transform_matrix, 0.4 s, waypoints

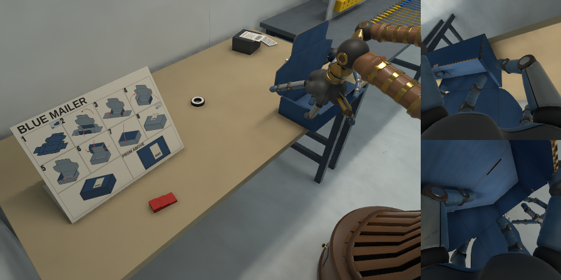R 583 -104 61, -1 84 -54, 1 54 84, 65, tips 0 -55 176, 122 -1 172, 0 30 179, -68 0 178. L 518 134 100, 35 -18 -92, -36 88 -31, 36, tips 0 28 179, 145 0 158, 0 -27 179, -146 0 157. Base. Camera 129 984 748, 54 -51 -68, -69 -72 -1
right matrix: -1.000 0.011 -0.011 0.583 -0.003 0.541 0.841 -0.104 0.015 0.841 -0.541 0.061; gripper: 0.065; thumb: 0.000 -0.055 0.176; index: 0.122 -0.001 0.172; middle: 0.000 0.030 0.179; ring: -0.068 0.000 0.178
left matrix: -0.865 -0.356 0.354 0.518 -0.436 0.882 -0.178 0.134 -0.249 -0.308 -0.918 0.100; gripper: 0.036; thumb: 0.000 0.028 0.179; index: 0.145 0.000 0.158; middle: 0.000 -0.027 0.179; ring: -0.146 0.000 0.157
base: 0.000 0.000 0.000

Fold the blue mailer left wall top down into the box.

right matrix: -1.000 0.012 -0.015 0.581 -0.006 0.531 0.848 -0.102 0.018 0.847 -0.531 0.054; gripper: 0.089; thumb: 0.000 -0.079 0.179; index: 0.120 -0.002 0.173; ring: -0.060 0.000 0.177
left matrix: -0.865 -0.370 0.340 0.517 -0.462 0.852 -0.248 0.145 -0.197 -0.371 -0.907 0.078; middle: 0.000 -0.027 0.178; ring: -0.146 0.000 0.158
